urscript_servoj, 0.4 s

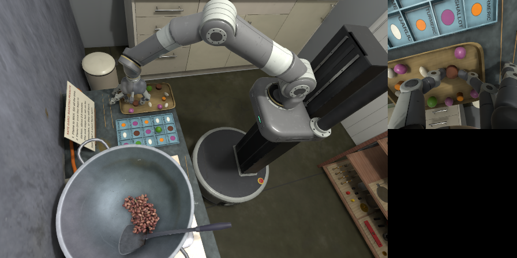R joints 7 60 -11 81 2 47 -29, 678 -165 26, 1 0 -100, 99 -13 1, 27, tips 0 -27 176, 30 113 166, 0 23 178, -30 113 166. Torso joints 776. Base. Camera 615 505 950, -21 -47 -86, -98 11 18
servoj([0.1307, 1.0412, -0.1958, 1.4066, 0.0411, 0.8258, -0.5064])
rq_move(210)
set_thumb([0.000, -0.027, 0.176])
set_index([0.030, 0.113, 0.166])
set_middle([0.000, 0.023, 0.178])
set_ring([-0.030, 0.113, 0.166])
set_torso([0.776])
set_base([0.000, 0.000, 0.0000])

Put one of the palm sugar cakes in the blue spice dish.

servoj([0.0333, 0.9532, -0.2433, 1.4705, 0.0610, 0.8645, -0.3471])
rq_move(236)
set_thumb([0.000, -0.023, 0.174])
set_index([0.030, 0.104, 0.172])
set_middle([0.000, 0.017, 0.176])
set_ring([-0.030, 0.104, 0.172])
